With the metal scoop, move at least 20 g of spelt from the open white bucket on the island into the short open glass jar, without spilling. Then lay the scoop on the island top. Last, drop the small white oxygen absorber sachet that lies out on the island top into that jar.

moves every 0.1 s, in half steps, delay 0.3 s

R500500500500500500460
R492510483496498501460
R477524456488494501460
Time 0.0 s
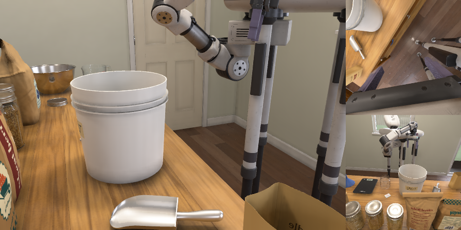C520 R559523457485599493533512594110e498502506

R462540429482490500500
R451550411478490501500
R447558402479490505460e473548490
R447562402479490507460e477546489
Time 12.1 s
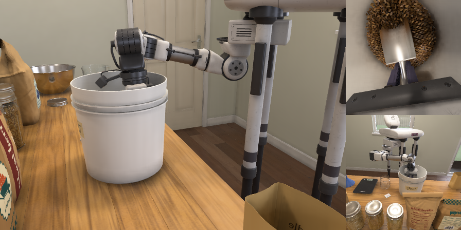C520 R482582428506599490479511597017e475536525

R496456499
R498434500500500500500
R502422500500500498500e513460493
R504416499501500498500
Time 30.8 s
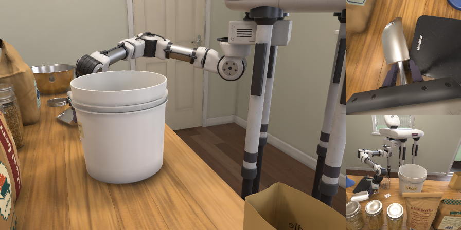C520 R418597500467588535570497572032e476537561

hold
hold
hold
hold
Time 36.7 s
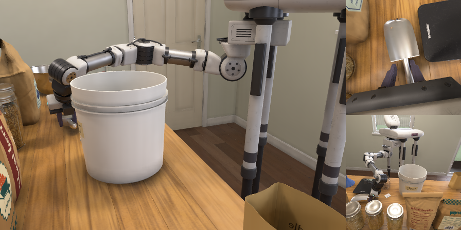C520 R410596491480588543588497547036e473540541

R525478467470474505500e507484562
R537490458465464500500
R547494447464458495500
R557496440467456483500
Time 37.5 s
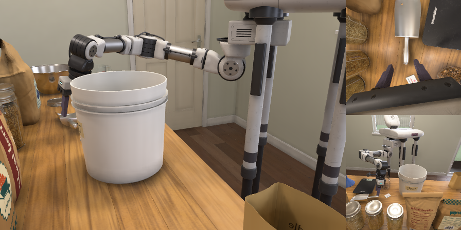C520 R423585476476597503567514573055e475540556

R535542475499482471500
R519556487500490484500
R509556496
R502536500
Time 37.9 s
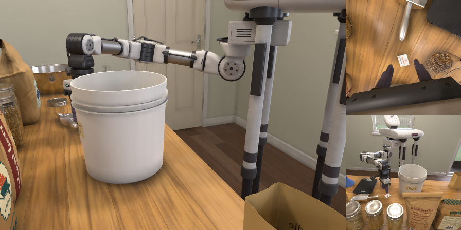C520 R433587468500600495553504585055e473543551

R500514500
hold
hold
R498508500
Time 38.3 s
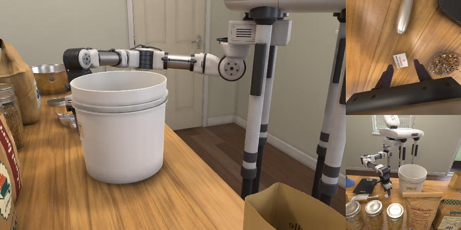C520 R436597466508600495549500587055e472550550

R496514499
R495522497e499502496
R495524497500502500500
R493522498
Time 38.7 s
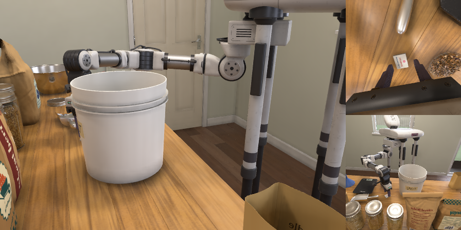C520 R436598466508600495549500587055e472550549

R494518500
R498510499
R500506500
hold
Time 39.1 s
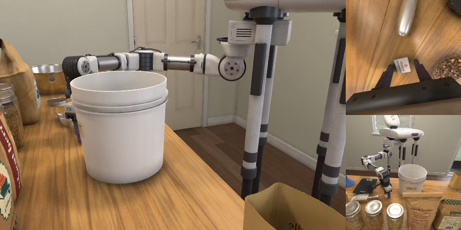C520 R435602465508600495550500587055e472551549

R500506500500500500460
R500506500500500500460
R500506500500500500460
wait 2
R500506500500500500460
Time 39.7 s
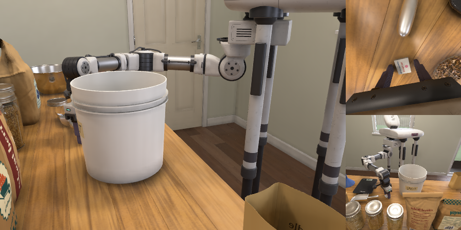C520 R435603465507600496550500587055e472552548

R500506498500500500468
hold
hold
hold
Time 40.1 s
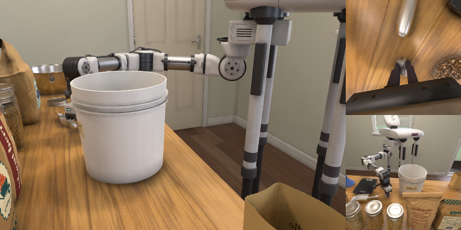C520 R435603465507600496550500587004e472552548

R500504498
R500490498
R500472498
R500458500
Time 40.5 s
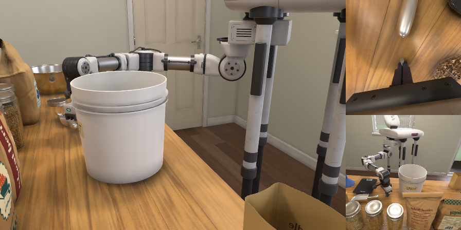C520 R435603465507600496550500587002e472552548

R500458502
R500472500
hold
hold
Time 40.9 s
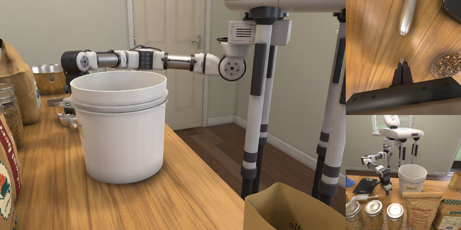C520 R435597465507600496550500587002e472550548

hold
R503474505498496509500e505478519
R511446512496490517500
R519416518497484528500
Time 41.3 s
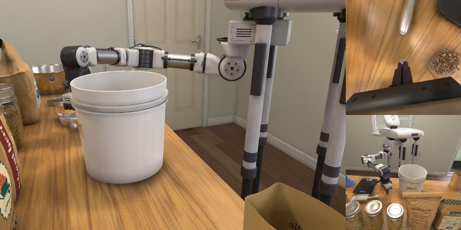C520 R435594465507600496550500587002e472548548

R524406521498480532500
R532404527498476533500e523442558
R540412535500470535500e528442563
R550428543505466536500
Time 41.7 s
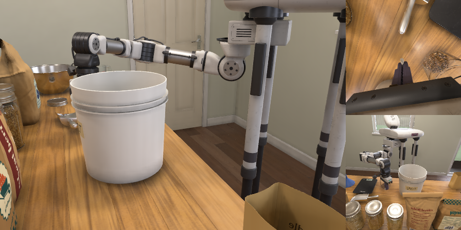C520 R437582468493600494542508590002e474542553

R557450548509464535500
R562470549515462535500
R561484547519464534500
R553494540520468530500e530474546
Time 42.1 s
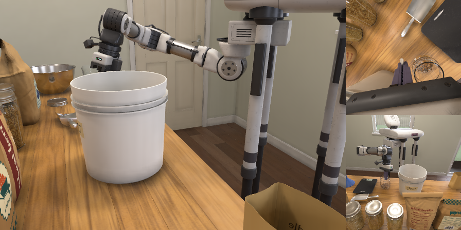C520 R446566476470595492519514597002e479531566

R543498531516476523500e525476533
R525500517509486512500
hold
R500502500500498500500
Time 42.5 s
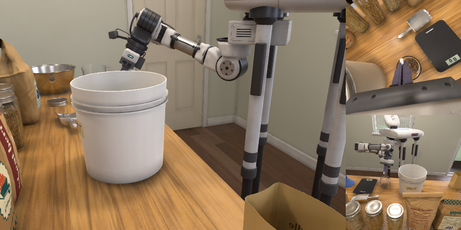C520 R457562485450586494494503600002e486525577

hold
hold
hold
hold
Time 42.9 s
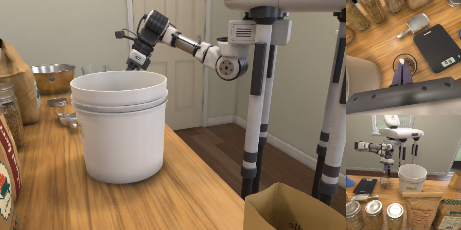C520 R459563486447585495490500600002e487523580

hold
hold
hold
R500512500500498500500
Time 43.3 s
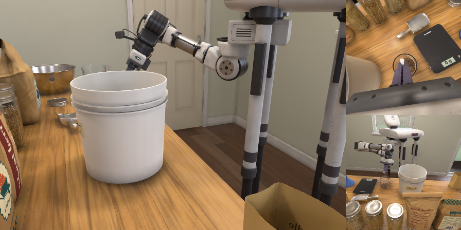C520 R459563486447585495490500600002e487523580

R498526499
R498538499
R498542499
R500536498
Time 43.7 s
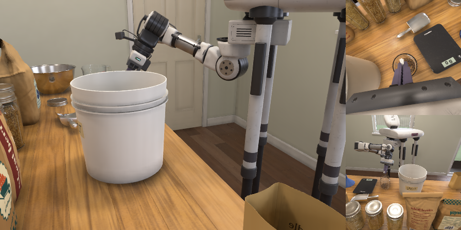C520 R459564486447585495490500599002e487524580

R500526500500500500539
R500516500
hold
hold
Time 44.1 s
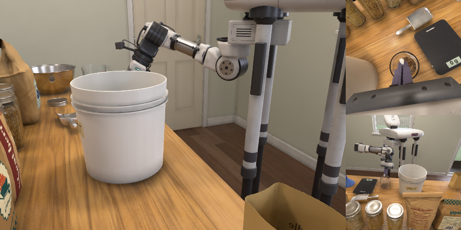C520 R459572486447585495490500599002e486527580

hold
hold
hold
hold
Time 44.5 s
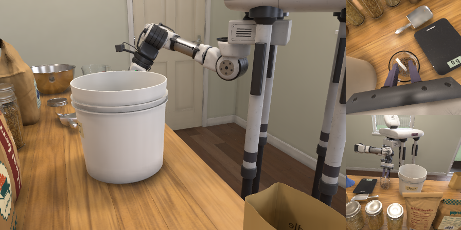C520 R459573486447585495490500599034e486528580

hold
hold
hold
hold
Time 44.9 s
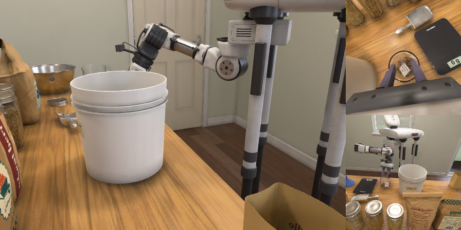C520 R459573486447585495490500599041e486528580

hold
hold
hold
hold
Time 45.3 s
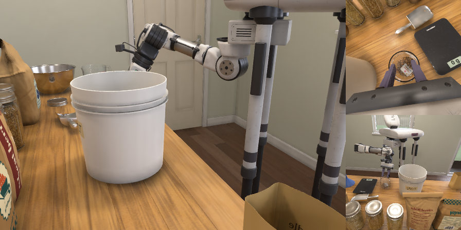C520 R459573486447585495490500599041e486528580

hold
hold
hold
hold
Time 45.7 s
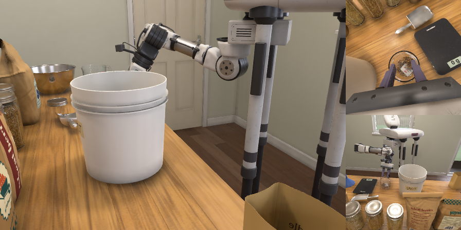C520 R459573486447585495490500599041e486528580

hold
hold
hold
hold
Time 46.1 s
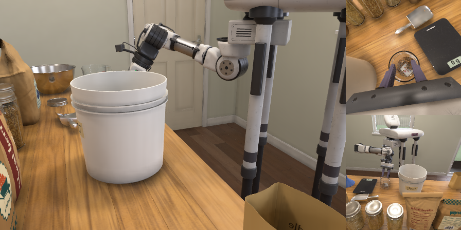C520 R459573486447585495490500599041e486528580

hold
hold
hold
hold
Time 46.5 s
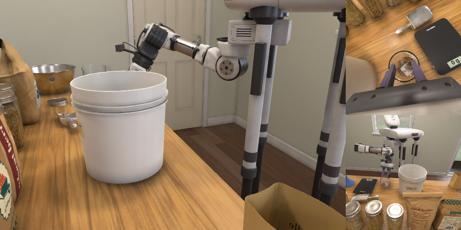C520 R459573486447585495490500599041e486528580

hold
hold
hold
hold
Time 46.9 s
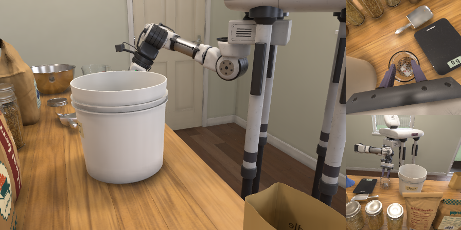C520 R459573486447585495490500599041e486528580

hold
hold
R500484500
R502466500500500500540
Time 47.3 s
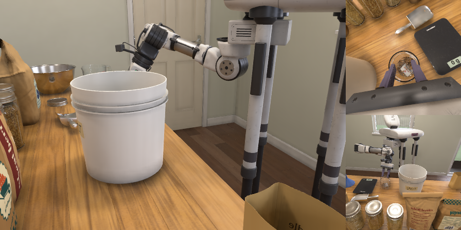C520 R459573486447585495490500599041e486528580

R506444500500500500540e511472501
R513430501500500500540e514464499
R519416503500500500540e516460498
R525412502500500500540e515460494
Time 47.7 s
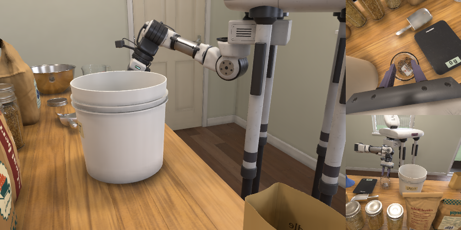C520 R459569486447585495489500599041e486527580

R525420502500500500529e515464494
R521434501
R511462501
hold
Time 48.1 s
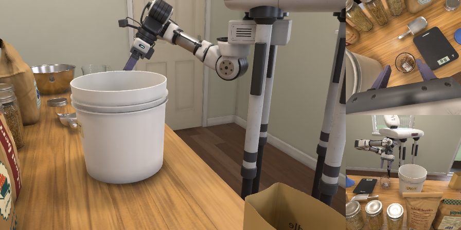C520 R463552486447585494489500599075e489519579

R500500500
hold
hold
hold
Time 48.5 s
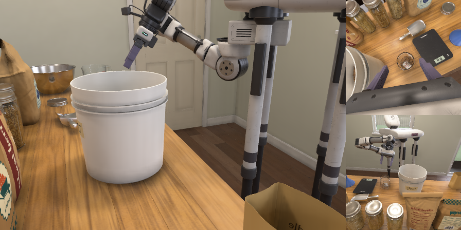C520 R466545487447585494489500599082e491516578

hold
hold
hold
hold
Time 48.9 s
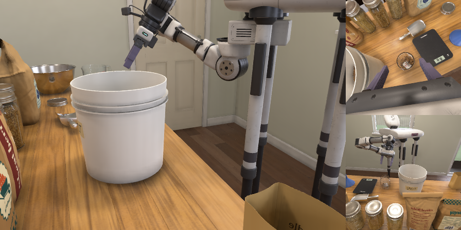C520 R466545487447585494489500599082e491516578

hold
hold
hold
hold
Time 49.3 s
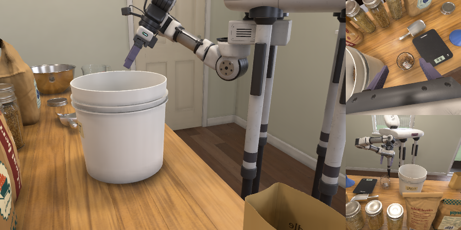C520 R466545487447585494489500599082e491516578

hold
hold
hold
hold
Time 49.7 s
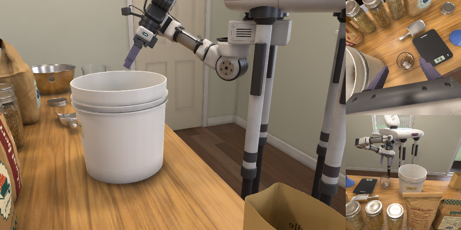C520 R466545487447585494489500599082e491516578

hold
hold
hold
hold
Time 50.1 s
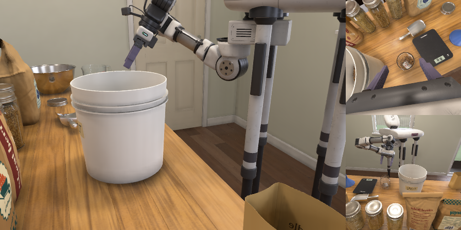C520 R466545487447585494489500599082e491516578

hold
hold
hold
hold
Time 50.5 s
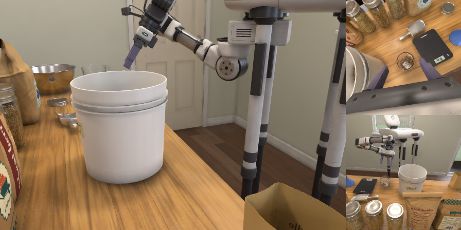C520 R466545487447585494489500599082e491516578

hold
hold
hold
hold
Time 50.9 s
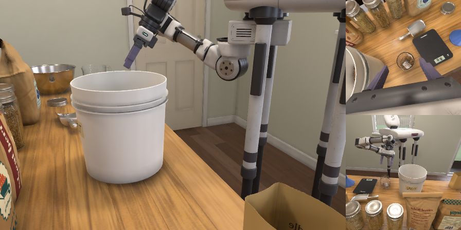C520 R466545487447585494489500599082e491516578

hold
hold
hold
hold
